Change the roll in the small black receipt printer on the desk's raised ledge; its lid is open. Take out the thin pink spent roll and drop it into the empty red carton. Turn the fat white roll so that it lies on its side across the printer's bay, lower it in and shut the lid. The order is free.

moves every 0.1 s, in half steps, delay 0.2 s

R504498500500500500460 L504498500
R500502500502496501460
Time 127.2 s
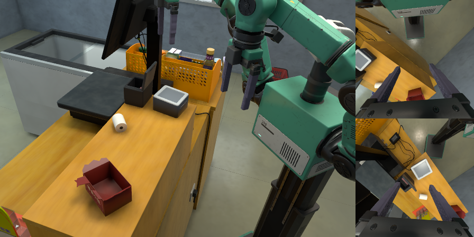C536 R502589483500600500545500411080e563565462 L548596403500600500545500411080e608566370

R496508500503490503460
R487514499505480504480
R480518501509472505500
R473524503511468506500
R473526503511466506500
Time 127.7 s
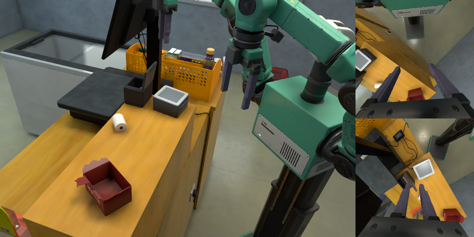C536 R498592484497600504557505418024e563565461 L549596403500600500545500411080e608566370

R473526503512466507500
R473524503512466507500
R475524503513466505500e500500500
R473526503513466505500e497502497
R471528504512468502500e490506486
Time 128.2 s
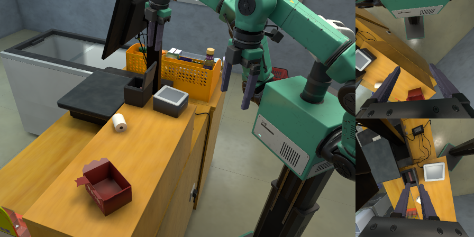C536 R490600485490599513580516442024e564566459 L548596403500600500545500411080e608566370

R471534504513468501500e485510484
R470548506510472495500e479512494
R474564507504480489500
R479572511497488484500
R483576511494496483500
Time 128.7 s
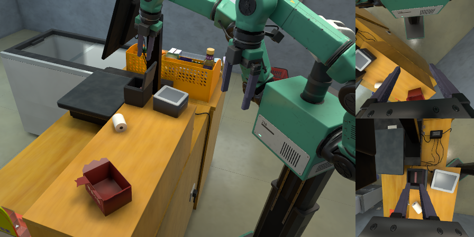C536 R481613486489598518593517467024e558568457 L549596403500600500545500411080e608565370

R488564508493502485500
R493548506496502488500
R499526502498500493500
R504508500499500497500
hold
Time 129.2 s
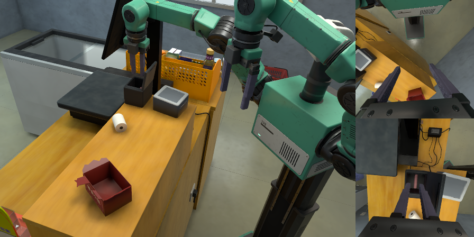C536 R477629489502599514595502468024e548575461 L548596404500600500545500411080e608565370

R505496498
hold
R503510497
R504526495496500499500
R505538493495498496500e493504506
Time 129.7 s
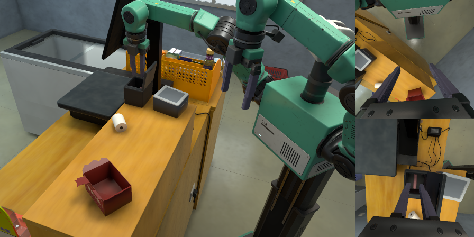C536 R477630488502599514595502468024e548575461 L549596403500600500545500411080e608565370

R507544494497498497500e493506506
R506544496496500499500
R505542498496500499500
R504538500
R505534498498500499500
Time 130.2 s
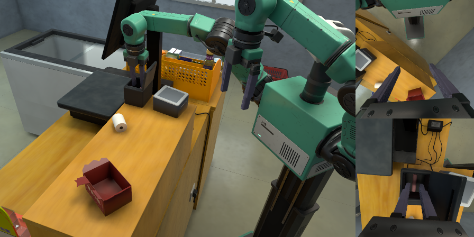C536 R478642487505599510595498468024e546576461 L548596403500600500545500411080e608566370

R503522497
R503508499
hold
R504498500500500500476
hold
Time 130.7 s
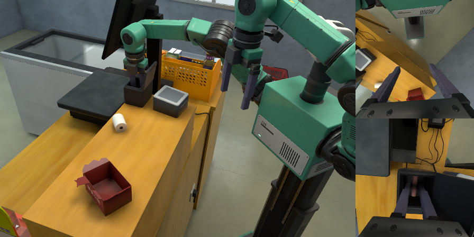C536 R478647487506599509595497468024e545577461 L548596403500600500545500411080e608566370

hold
hold
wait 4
R505496498
R508494497
hold
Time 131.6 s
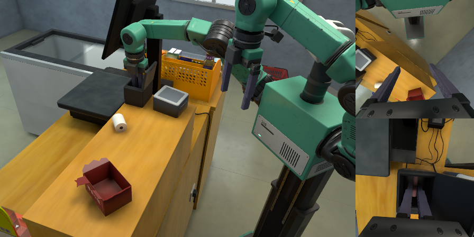C536 R478647487506599509595497468011e545577461 L548596403500600500545500411080e608566370

hold
hold
hold
R503478499
R503456499501500503500
R502432501502500507500
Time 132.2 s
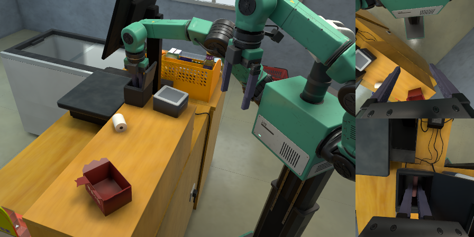C536 R478646487506599509595497468011e546577461 L548596403500600500545500411080e608566370

R500418496503500510500
R492428469502496511500e512488496
R483450442501494513500e512492485
R475474418499494515500e511498470
R473490402497494514500e510504463
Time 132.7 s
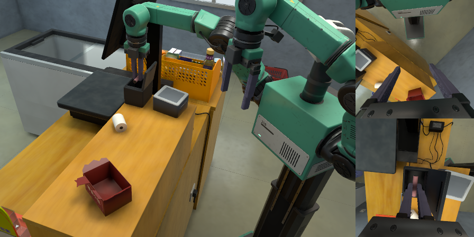C536 R476629483498599511595505470011e550573459 L549596403500600500545500411080e608566370

R478498395495494513500e509504465
R486500394491492512500
R495502395486492508500
R500502393485492507500
R502502394483492506500
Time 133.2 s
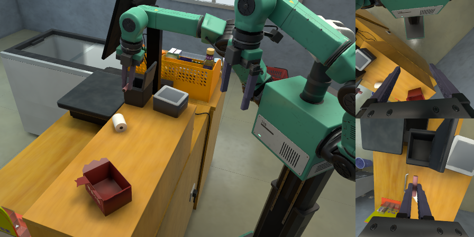C536 R470627456486599506596515476011e553574449 L548596403500600500545500411080e608565370

R502504394483492504500
R501504391483490504500e499510485
R499504390483490506500e499510487
R500502393483492506500e496512483 L503500499
R502502394483492506500e494516481
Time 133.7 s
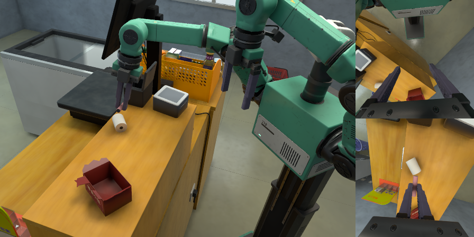C536 R469629426481598490597516481011e554576443 L549596403500600500545500411080e608566370

R502502394484492509500e493518480
R500502393484492509500e490526475
R500500393482492508500e488534470
R499502395483492506500e484538475
R500502399485494507500e479536483
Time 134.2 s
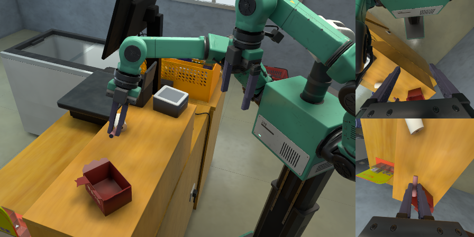C536 R469630396477594474597520486011e553582436 L549596403500600500545500411080e608566370

R500502410486494508500e478536485
R500500432487494506500e482536487
R502500454492496505500e484528492
R502498477
R504498495497500501500
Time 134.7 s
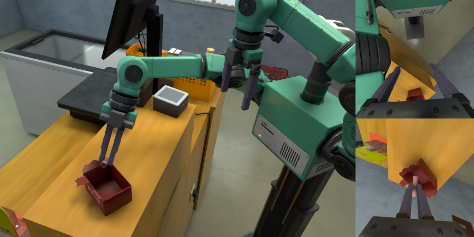C536 R468631372474588461597523489011e548591432 L548596403500600500545500411080e608565370

hold
hold
hold
hold
R502500505
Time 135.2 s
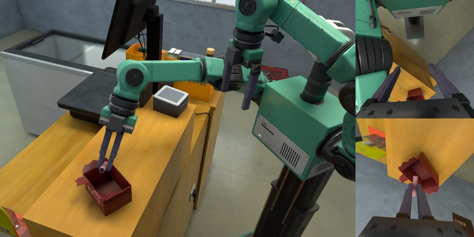C536 R468631370473588460596524489011e548592432 L549596403500600500545500411080e608565370

hold
hold
hold
R500512504
R498528506
R496542505e494504500
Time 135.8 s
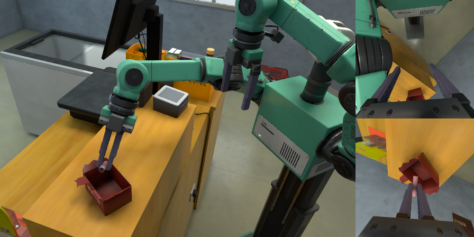C536 R468632371473588460596524489011e548591432 L549596403500600500545500411080e608565370

R493548506e490506503
R493540506e490510503
R498528506502500501513e489510500
R501512503e494508500
R504502501500500500500
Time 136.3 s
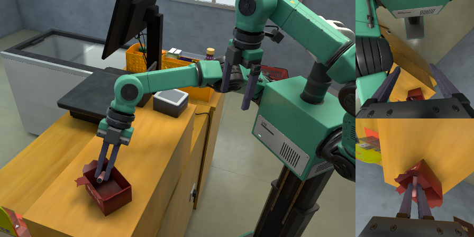C536 R466643372474588460596524489011e547593432 L548596403500600500545500411080e608566370

hold
hold
hold
hold
R506478507499498502500
R510454514501496503500
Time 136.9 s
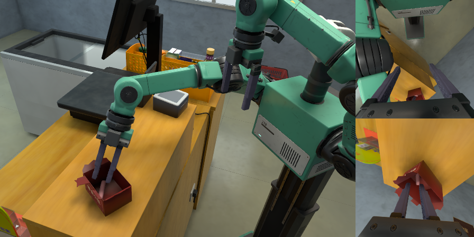C536 R466643372474588460596524489024e547593432 L549596403500600500545500411080e608565370

R513440533506492502500e504488506
R514438554511488500500e501486513
R509462583516486497500e493482523
R503488606522484493534e488488527
R501502616524482492500e482494525
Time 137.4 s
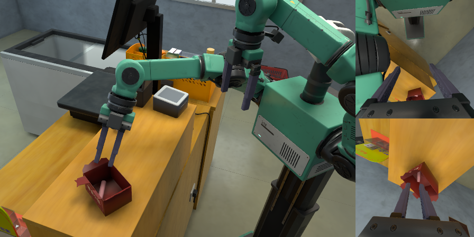C536 R467631381475590463597525497024e549587435 L549596403500600500545500411080e608565370

R499504617526482493500
R501502616525482490500
R504502615525482490500
R504504613523482490500
R503508610523482490500
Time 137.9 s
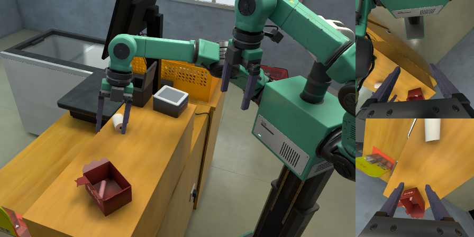C536 R466631412487597481597516518058e545585443 L548596403500600500545500411080e608565370

R503522599521484489500
R502536584517486489500
R503538559512490492500
R504530534508494495500
R507516515
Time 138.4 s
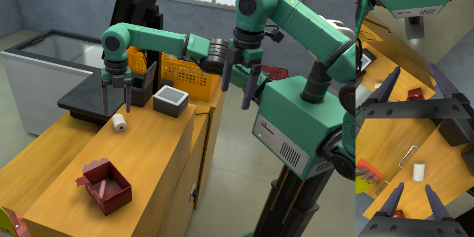C536 R466637439499600497594502535058e540587449 L548596403500600500545500411080e608565370

hold
hold
hold
hold
hold
